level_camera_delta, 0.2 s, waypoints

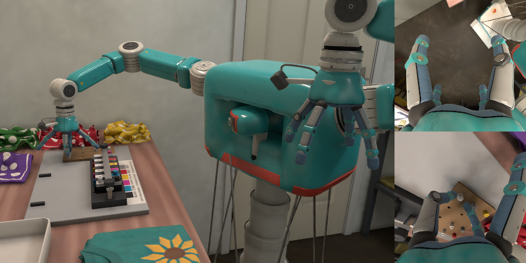R -433 436 1120, 0 100 -1, -18 1 98, 20, tips 0 -17 123, 96 0 108, 0 17 123, -96 0 108. L 216 187 524, 0 100 -1, -64 1 77, 126, tips 0 73 123, 73 0 123, 0 -73 123, -73 0 123. Base. Camera 488, 1 30 95, 100 -3 0

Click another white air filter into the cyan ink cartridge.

R500508500500501500501i501500500m500500500r500500500 L500500500 B500500500
